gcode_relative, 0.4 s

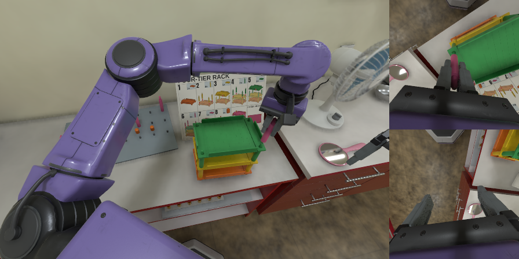R 401 -233 372, 0 0 -100, 56 83 0, 94. L 503 -22 299, 0 0 -100, 6 100 0, 17. Base. Head 27 51. Camera 118 34 691, 56 28 -78, 45 -89 0

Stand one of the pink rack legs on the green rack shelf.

T2 G91 G1 X1.6 Y-1.4 Z-19.1 A0.0 B0.0 C0.0 S0.4
